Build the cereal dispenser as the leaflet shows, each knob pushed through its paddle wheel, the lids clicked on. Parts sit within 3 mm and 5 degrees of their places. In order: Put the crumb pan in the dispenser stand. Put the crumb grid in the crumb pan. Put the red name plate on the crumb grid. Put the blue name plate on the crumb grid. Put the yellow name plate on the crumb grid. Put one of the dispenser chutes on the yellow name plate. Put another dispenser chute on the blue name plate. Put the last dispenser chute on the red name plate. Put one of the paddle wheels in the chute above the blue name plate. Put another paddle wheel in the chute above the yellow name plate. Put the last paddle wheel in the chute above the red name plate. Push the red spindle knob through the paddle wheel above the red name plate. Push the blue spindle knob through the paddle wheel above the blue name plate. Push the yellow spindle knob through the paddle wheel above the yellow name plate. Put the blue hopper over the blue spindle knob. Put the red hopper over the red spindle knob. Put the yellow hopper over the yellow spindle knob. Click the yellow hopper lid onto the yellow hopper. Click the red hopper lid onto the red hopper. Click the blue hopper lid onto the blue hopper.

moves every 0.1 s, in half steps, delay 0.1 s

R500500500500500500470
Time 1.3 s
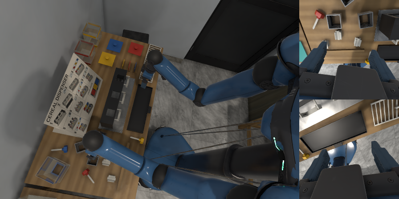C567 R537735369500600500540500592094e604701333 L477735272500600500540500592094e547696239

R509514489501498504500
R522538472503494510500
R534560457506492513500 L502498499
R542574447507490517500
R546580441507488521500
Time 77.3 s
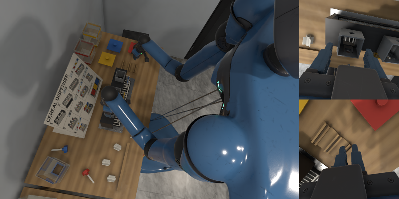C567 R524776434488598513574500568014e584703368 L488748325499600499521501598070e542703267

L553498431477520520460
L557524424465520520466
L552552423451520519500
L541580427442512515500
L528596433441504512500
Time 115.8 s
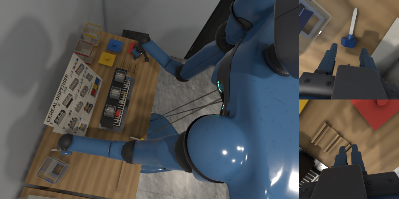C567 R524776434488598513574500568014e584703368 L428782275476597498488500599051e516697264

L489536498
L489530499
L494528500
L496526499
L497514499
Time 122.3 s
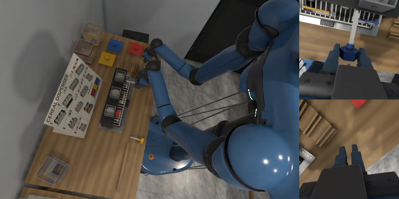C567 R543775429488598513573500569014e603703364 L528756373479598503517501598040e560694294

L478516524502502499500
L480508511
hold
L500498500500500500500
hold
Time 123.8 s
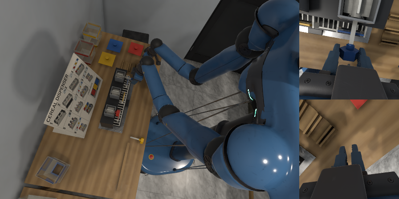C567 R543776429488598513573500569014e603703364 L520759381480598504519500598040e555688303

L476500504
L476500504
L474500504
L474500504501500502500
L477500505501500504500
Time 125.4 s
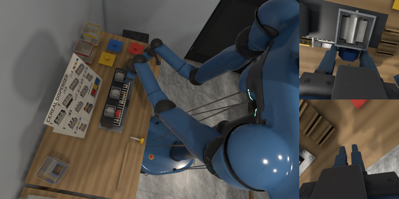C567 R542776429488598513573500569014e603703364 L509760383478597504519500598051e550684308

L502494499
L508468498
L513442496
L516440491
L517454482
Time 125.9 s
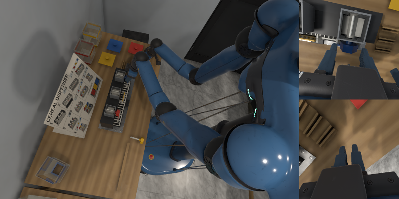C567 R542776429488598513573500569014e603703364 L511751382478597505519499598051e552686305

L519482462499502498500
L521506441499502496500
L525524414498502494500
L530532396498502494500
L533536387498502494500
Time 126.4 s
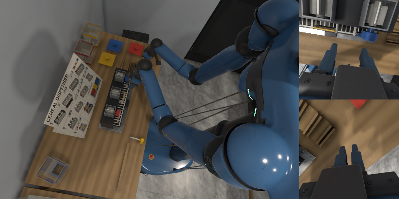C567 R542776429488598513573500569014e603703364 L517750366481598505521499598051e556695292

L532536385498502492500
L533536387498502492500
L534534388498500494500
L534534388498502494500
L532536389496502495500
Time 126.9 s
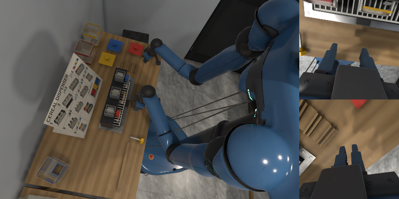C567 R543776429488598513573500569014e603703364 L526760335487599504522499598051e567704263

L534536388496502495500
L534534388498502494500
L533534387498502492500
L530534392498502492500
L527536407
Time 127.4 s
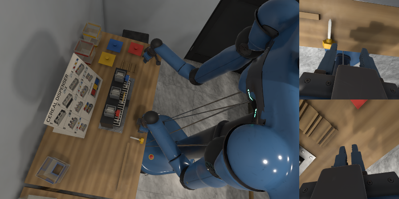C567 R543775429488598513573500569014e603703364 L536771300494600502524499597051e584701234

L521540428499500496500
L513546454
L505546477
L501528491498502501500
L499508498
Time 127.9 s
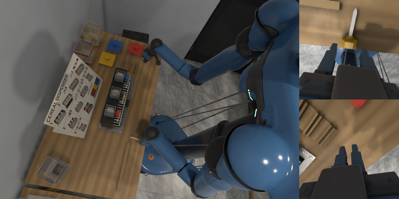C567 R543775429488598513573500569014e603703364 L539781289496600501525499597051e591698230

hold
hold
L498518501500498500500
L497536503
L499536503500498500500
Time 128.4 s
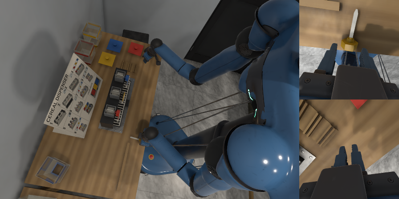C567 R543775429488598513573500569014e603703364 L539784289496600501524500597051e590699231

L500530500
L500528500
L500526500
L500516500
hold
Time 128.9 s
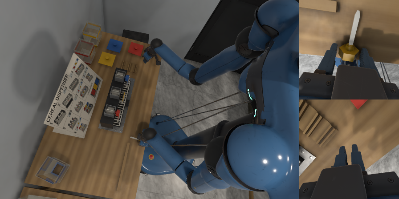C567 R543776429488598513573500569014e603703364 L539793289496600501524500597051e588700233

hold
L499498498500500500460
L499500498500500500460
L500500500500500500460
hold
L500498500500500500460
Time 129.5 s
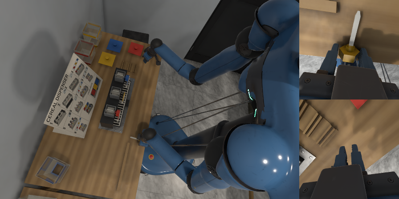C567 R543776429488598513573500569014e603703364 L539793289496600501524500597041e588700234

L500500500500500500490
L501496502500500500490
L500470506500500500490
L497446518
L493442544499498498500
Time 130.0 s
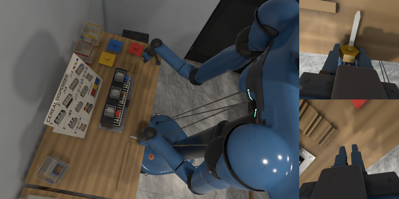C567 R542776429488598513573500569014e603703364 L539788290496600501524500597040e588700233

L487450571
L482450594499498498500
L479448610499496498500
L480446614499496496500
L480446614
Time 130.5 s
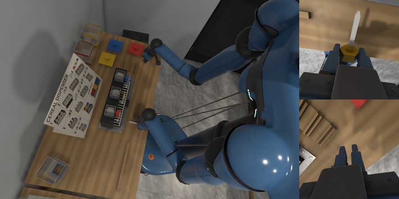C567 R542776429488598513573500569014e603703364 L534772317497600500521501598040e574704248

L480446614501498497500
L481446611501496497500
L479452599
L476464581499498498500
L465482555
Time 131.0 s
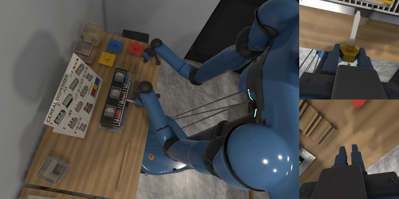C567 R543776429488598513573500569014e603703364 L529760343499600500519500598040e564703269

L459498530
L475502512
L492500502
hold
hold
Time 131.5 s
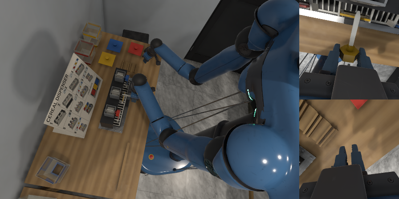C567 R542776429488598513573500569014e603703364 L522759350500600500518500598040e558700278

hold
hold
L494500502501500497500
L490502503
L484502503
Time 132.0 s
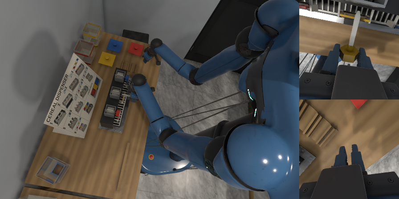C567 R543776429488598513573500569014e603703364 L521759350501600500518499598040e558700278

L478500503500498500500
L474498504
L475498506
L475498506
L474500504
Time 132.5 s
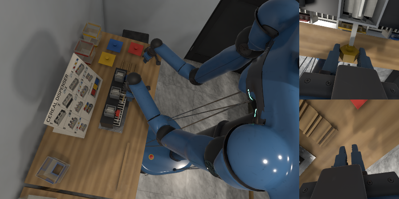C567 R543776429488598513573500569014e603703364 L514759351501600500518499598040e554698282

L474500504
L474500504
L474500504
L474500504
L475500506501500502500
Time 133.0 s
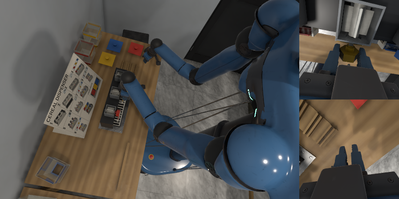C567 R543776429488598513573500569014e603703364 L508759353501600500518499598040e551696285

L477500505501500504500
L486500502
hold
hold
hold
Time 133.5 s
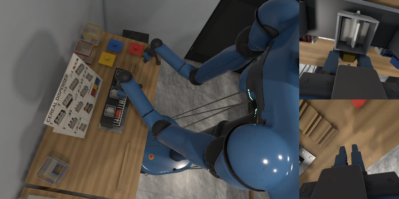C567 R543776429488598513573500569014e603703364 L504759353499600501518499598040e549695287

L498500501500500500511
hold
hold
hold
hold
hold
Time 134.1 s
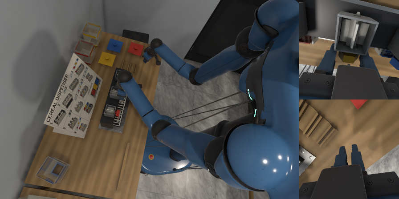C567 R542776429488598513573500569014e603703364 L504759353499600501518499598051e549695287

L506480498
L511450496
L512436492
L505442488500498500500
L500462487500496500500
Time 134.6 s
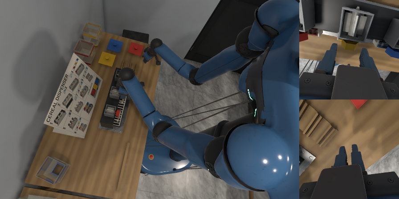C567 R543776429488598513573500569014e603703364 L506747352499600501517499599051e550696285

L499484492
hold
hold
hold
L480496471498490501463
L459494438498478501500
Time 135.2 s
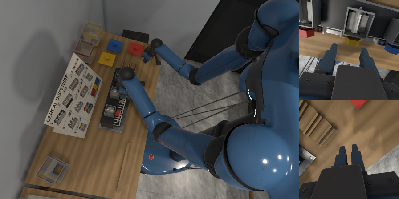C567 R543776429488598513573500569014e603703364 L505745350499600501515499599051e550697283

L443496413500470500500
L434498399500466500500
L430498394500466500500
L430498394500466500500
L429496397500464500500
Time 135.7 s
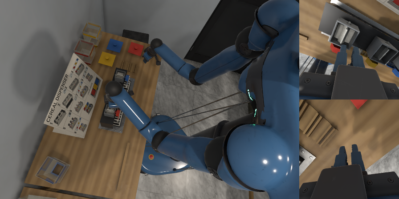C567 R542775429488598513573500569014e603703364 L490745327499600501488499599014e549699274

L430496394497464499500
L430496394498464501500
L428496395498464501500
L428496395498464501500
L428496395498464501500
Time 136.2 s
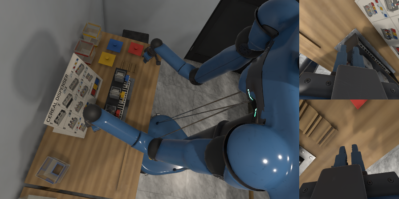C567 R543776429488598513573500569014e603703364 L468744295500600500452500588014e540698265

L428498395500464500500
L429496397500464500500
L429496397498466501500
L428496395498466501500
L428496395498464501500
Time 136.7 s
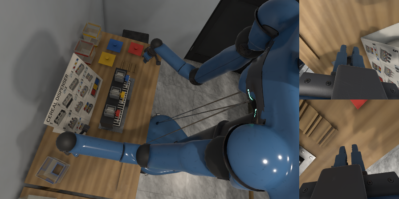C567 R543776429488598513573500569014e603703364 L448743266500600500425500567014e526692257

L430496399498466501500
L441502414501470502500
L455512432501476502500
L472528459498486501500
L486538481498494501500
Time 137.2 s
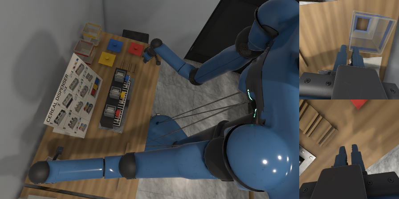C567 R542775429488598513573500569014e603703364 L433745242500600500410500543014e512682249

L494526494
hold
hold
hold
L503518501501498502500
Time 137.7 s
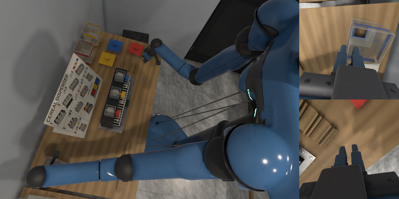C567 R542776429488598513573500569014e603703364 L431749241500600500409500542014e510681248

L503536501
L503538501
L498530501
L500528500
L500526500
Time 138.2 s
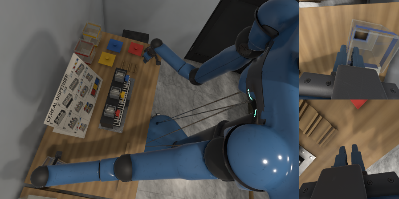C567 R542776429488598513573500569014e603703364 L432758241500600500409500541014e509680248

L500514500
hold
hold
L502500499500500500486
hold
L500500500
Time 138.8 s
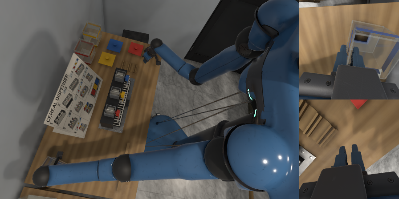C567 R543776429488598513573500569014e603703364 L432761241500600500409500541014e508679248

hold
hold
hold
L503482503500502500500
L509454508500508500500
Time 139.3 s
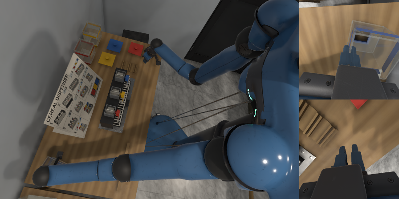C567 R542776429488598513573500569014e603703364 L432761241500600500409500541002e509680248

L525436519500522500500
L553436535500542500500
L572440555500558500500
L578440574500568500500
L571444591500572500500
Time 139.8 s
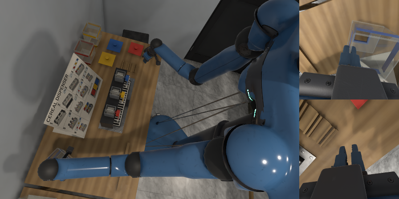C567 R542776429488598513573500569014e603703364 L442746249500600500425500566002e522690252

L557450606502570499500
L538460618501566497500
L518470627499558498500
L504474631500552500500
L499474633502550499500
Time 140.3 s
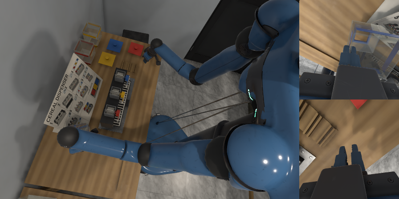C567 R542776429488598513573500569014e603703364 L455733282500600499484501599002e530694265

L497472629502550499500
L499468628503554501500
L503462627503558501500
L504458625502560499500
L508454623502562499500
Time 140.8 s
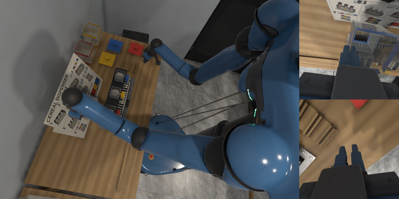C567 R542776429488598513573500569014e603703364 L455726314500600499530501595002e524687279

L514450622503564501500
L522450621503568501500
L532456620502568499500
L542462619502568499500
L554470615502568499500
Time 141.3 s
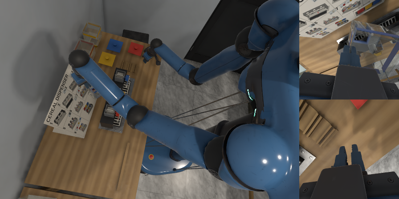C567 R542776429488598513573500569014e603703364 L460714348500600500581500559002e519674298

L565478610500566500500
L574484606500564500500
L574492594502558499500
L569500579502548499500
L553514554502534499500
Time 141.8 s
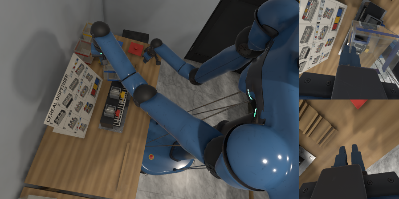C567 R542776429488598513573500569014e603703364 L478709378500600499600500500002e525663315

L531530530502520499500
L512532511502510499500
L505514503
L502502499
hold
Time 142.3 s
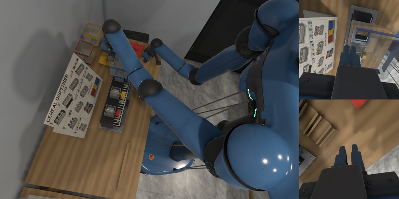C567 R542776429488598513573500569014e603703364 L486715387500600501598501481002e529661319

hold
hold
L499500498499498498500
L499504498499498496500
L502510499
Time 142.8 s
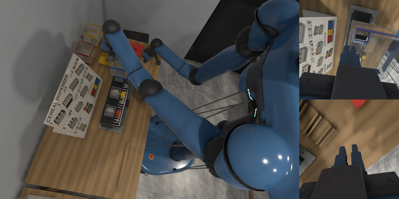C567 R543776429488598513573500569014e603703364 L486715387501600500598499482002e529660319

L502514499
L502516499
L504514499
L504508499
hold
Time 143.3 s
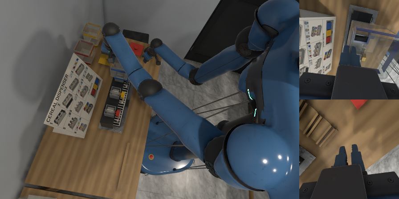C567 R542776429488598513573500569014e603703364 L487720387501600500598499482002e529661319

hold
L499498498
hold
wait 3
R502500499500500500537 L501498497500500500511
hold
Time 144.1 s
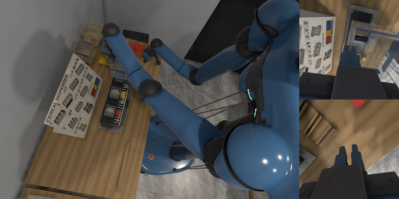C567 R542776429488598513573500569014e603703364 L487720387501600500598499482002e529661319

hold
R500498500
hold
hold
R492490482505494503500 L500482500
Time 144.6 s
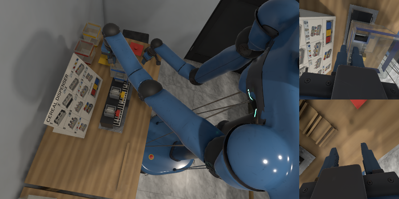C567 R543776429488598513573500569051e603703364 L487719386501600500598499482013e529661319

R478470452513482506500 L500452500
R470454426520472508500 L497442490
R462442407523464514500 L493454477503498501500
R457438398523460518500 L483472453506492504500
R454436395523460520500 L469486428509488508500
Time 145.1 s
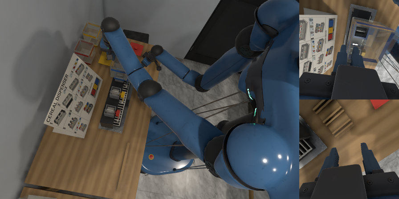C567 R536766415478595522558495581051e613704353 L486709385500600501598500482013e529663318

R454436395521462520500 L457498407509484510500
R454436395519460521500 L453506393509480510500
R455446405516464522500 L455516386507472508500
R459464425512470519500 L459528385502462508500
R461486451509478514500 L464538388501454504500
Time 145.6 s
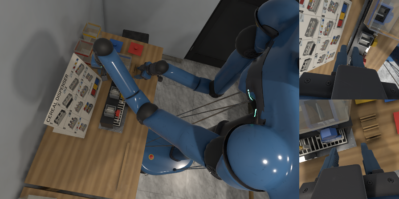C567 R524750386451583527528485595051e629703348 L475709359491599509600509501013e530681299

R464512478502488508500 L466542389501450502500
R473520496499494504500 L470544388501448502500
R487510500 L474542386503446501500
R497502499500500500500 L478540385504444501500
L480540385506444500500
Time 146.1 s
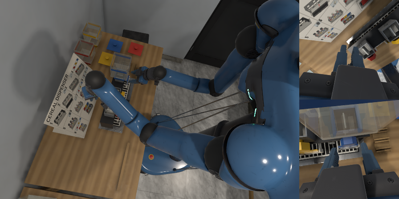C567 R516750380443578524518483597051e628703350 L465721324485599505585510552013e536694277

R502498499 L480540385506444500500
L480540385506444498500
L480540387508444498500
L479538389508442499500
L483534401506448500500
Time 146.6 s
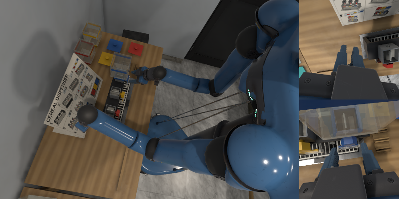C567 R516750380443578524518483597051e628703350 L460733292484599504545504589013e541699263

L487528420504462501500
L492516450504476501500
L498506480
L499500498498498501500
hold
